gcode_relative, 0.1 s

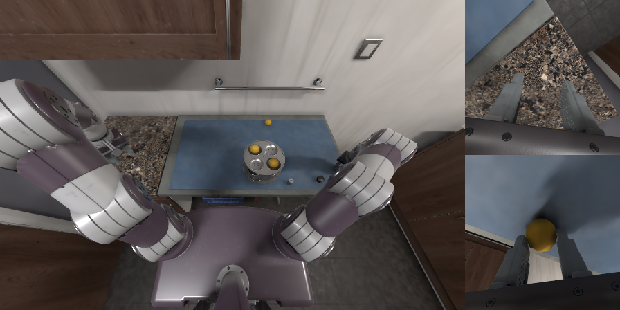R 408 -591 910, 17 -20 -96, 74 67 -1, 38. L 333 426 1134, 6 5 -100, -67 74 0, 50. Base. Head 0 57. Camera 11 -1 1653, 54 0 -84, 0 -100 0

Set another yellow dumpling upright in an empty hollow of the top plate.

T1 G91 G1 X0.0 Y0.0 Z0.0 A0.0 B0.0 C0.0 S36.9
